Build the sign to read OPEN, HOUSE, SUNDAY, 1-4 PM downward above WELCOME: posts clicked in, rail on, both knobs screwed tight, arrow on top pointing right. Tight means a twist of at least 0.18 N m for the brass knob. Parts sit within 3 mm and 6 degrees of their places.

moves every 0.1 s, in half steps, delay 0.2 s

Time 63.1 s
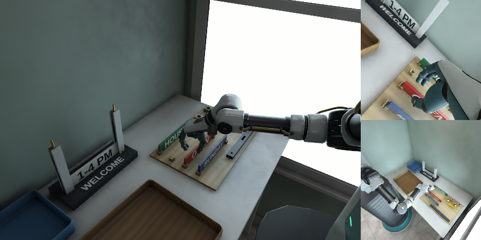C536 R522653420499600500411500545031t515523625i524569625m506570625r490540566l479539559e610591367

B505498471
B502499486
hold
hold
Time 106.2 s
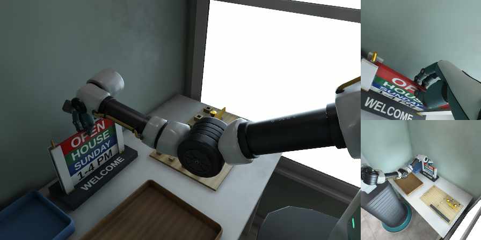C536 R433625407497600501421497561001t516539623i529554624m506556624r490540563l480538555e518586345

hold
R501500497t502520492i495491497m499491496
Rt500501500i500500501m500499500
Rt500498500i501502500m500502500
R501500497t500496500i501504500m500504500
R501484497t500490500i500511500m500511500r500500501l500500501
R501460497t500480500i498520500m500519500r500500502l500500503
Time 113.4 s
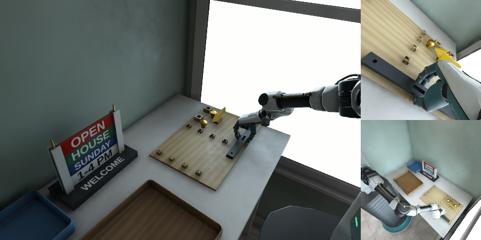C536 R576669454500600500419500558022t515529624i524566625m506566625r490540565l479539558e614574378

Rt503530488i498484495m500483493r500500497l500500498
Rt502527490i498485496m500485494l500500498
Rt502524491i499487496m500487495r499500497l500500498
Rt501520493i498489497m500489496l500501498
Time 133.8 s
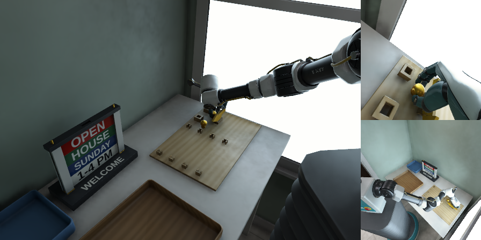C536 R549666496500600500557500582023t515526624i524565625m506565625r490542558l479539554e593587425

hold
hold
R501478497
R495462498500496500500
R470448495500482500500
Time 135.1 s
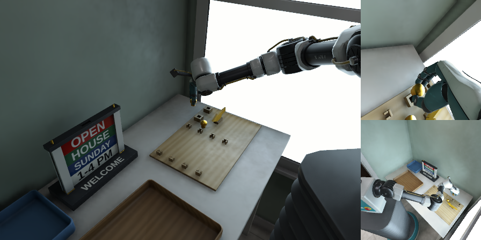C536 R521644489500600500497500600023t515526624i524565625m506565625r490542558l479539554e595570435

R422448452500440500500
R423448449501440502500
R425448449499440503500
R425448449498438501500
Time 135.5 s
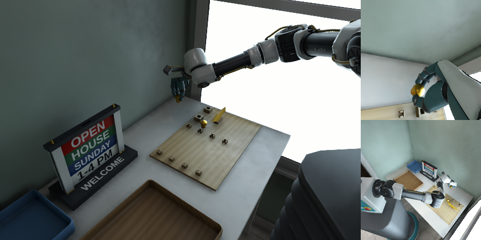C536 R502632478500600500449500586023t515526624i524565625m506565625r490542558l479539554e592560438

R426450446500438500500
R429452447500440500500
R430454446500440500500
R427454443500438500500
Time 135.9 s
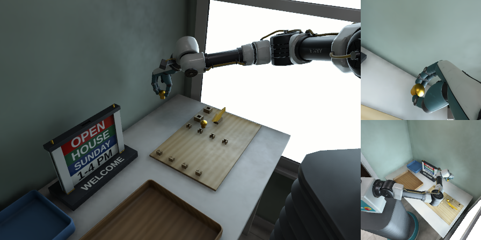C536 R486622467500600500417501555023t515526624i524565625m506565625r490542558l479539554e586568435

R427454443501438502500
R429456443501438502500
R430456440501438502500
R433456437501440502500
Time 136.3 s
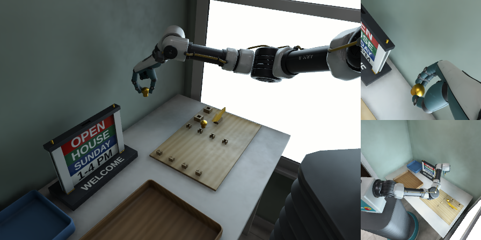C536 R470613456500600499401500512023t515526624i524565625m506565625r490542558l479539554e569577425

R434456434503440501500
R438462434503440501500
R446466431501442502500
R464478435501454502500
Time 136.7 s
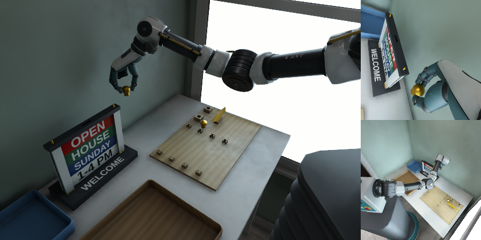C536 R455606442500600500405500468023t515526624i524565625m506565625r490542558l479539554e545572412

R482490440501466502500
R498498464501482502500
R503494486500494500500
hold
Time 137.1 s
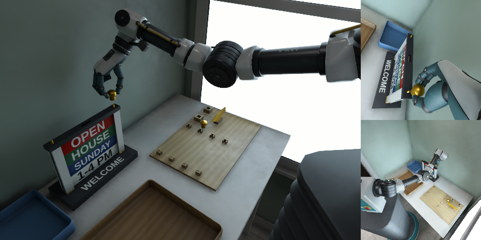C536 R449604430500600500417500444023t515526624i524565625m506565625r490542558l479539554e535566404

R504494498
hold
hold
R507496495
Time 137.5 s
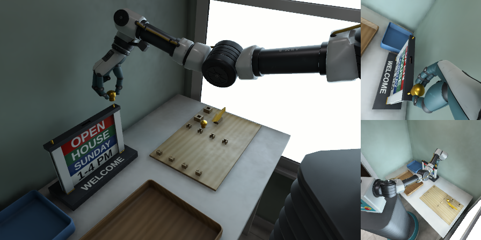C536 R449604431500600500417500444023t515526624i524565625m506565625r490542558l479539554e534566404

R507496497
R508496499
R506494498
hold
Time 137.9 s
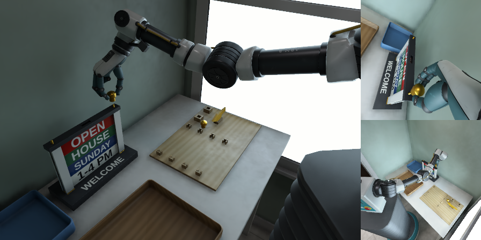C536 R450605431500600500417500444023t515526624i524565625m506565625r490542558l479539554e535566404

hold
R505498496
R505502496
R505510496
R505516496
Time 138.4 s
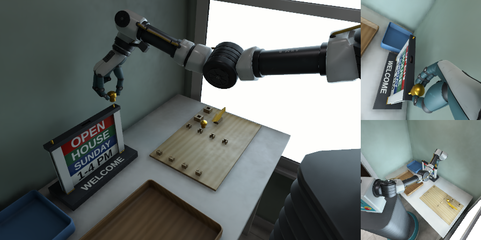C536 R450605431500600500417500444023t515526624i524565625m506565625r490542558l479539554e535567404

R505514496
R503508497
R503504497
R505504496
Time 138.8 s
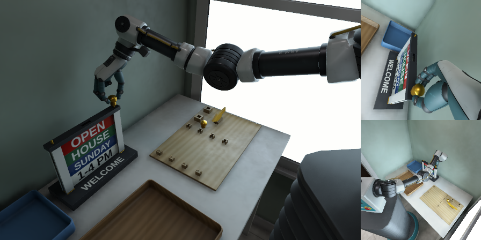C536 R450609430500600500417500444023t515526624i524565625m506565625r490542558l479539554e535568404

hold
R504498498
hold
hold
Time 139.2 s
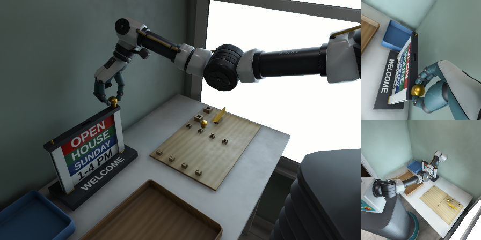C536 R450610430500600500417500444023t515526624i524564625m506565625r490542558l479539554e536568404

R505498496500506500500
R503498497500516500500
R504498498500536500500
R504498498500556500500
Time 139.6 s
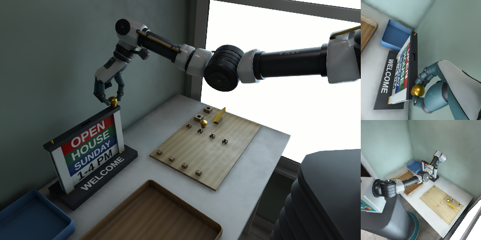C536 R450610430500600500414500449023t514526624i523564625m506564625r490542558l479539554e537570404

R505496496500566500500
R503498497502576499500
R503498497502586499500
R503498497500594500500
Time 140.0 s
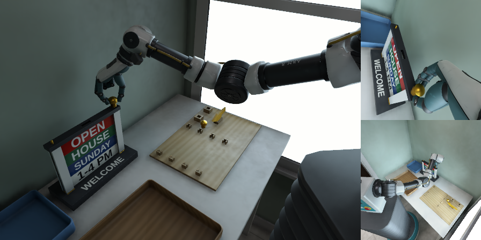C536 R450610430500600500401500485023t514526624i524564625m506565625r490542558l479539554e544579406

R503498497500604500500
R503498497501610497500
R503498497501612497500
R503498497502610499500
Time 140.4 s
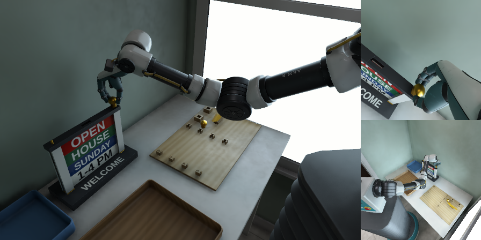C536 R450610431500600499422501563023t513526624i524564625m506565625r490542558l479539554e542588393

R503498497502596499500
R505498496501584497500
R505496496501564497500
R504496494501530497500
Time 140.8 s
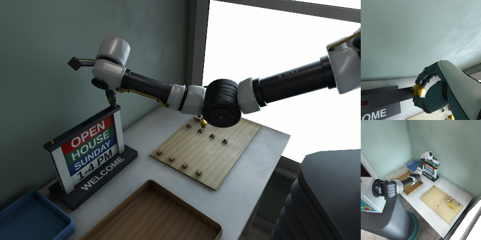C536 R450610431499600499484500599023t513526624i524564625m506565625r490542558l479539554e529579380

hold
hold
R503498497500494500500t501505499i499497499m500497499l500499500
R503496497500484500500t500502500i500499500m500499500l500499500
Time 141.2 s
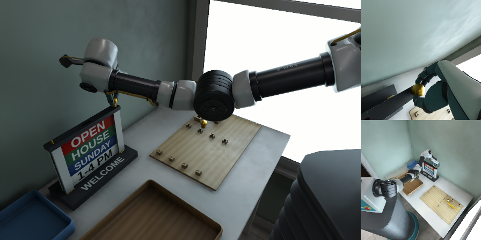C536 R450610431500600500497500600023t514527624i524565625m506565625r490542558l479539554e527575378

R504496498500458500500t500499500i500501500m500501500l500501500
R504498498498430501500t500497500i500503500m500503500l500501500
R504498498498414501500t499496500i500504500m500504500
R504494498500408500500
